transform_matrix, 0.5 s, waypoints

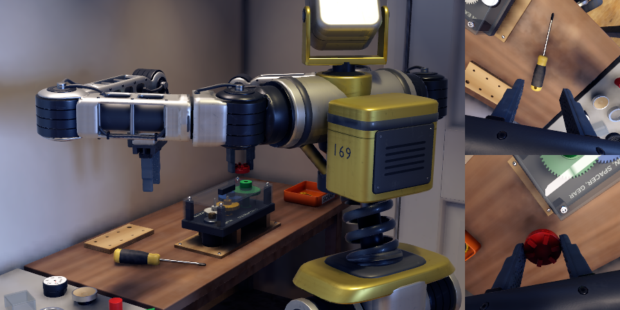R 552 -100 133, 0 0 -100, -2 100 0, 47. L 362 243 188, 0 0 -100, -77 64 0, 50. Base. Camera -969 861 600, 83 -51 -24, -52 -85 0
right matrix: -1.000 -0.023 0.005 0.552 -0.023 1.000 -0.003 -0.100 -0.005 -0.003 -1.000 0.133; gripper: 0.047
left matrix: -0.636 -0.771 0.000 0.362 -0.771 0.636 -0.003 0.243 0.002 -0.002 -1.000 0.188; gripper: 0.050
base: 0.000 0.000 0.000

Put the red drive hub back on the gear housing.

right matrix: -1.000 -0.022 -0.003 0.450 -0.022 1.000 -0.003 -0.052 0.003 -0.003 -1.000 0.159; gripper: 0.037
left matrix: -0.635 -0.772 0.004 0.363 -0.772 0.635 -0.003 0.243 0.000 -0.005 -1.000 0.188
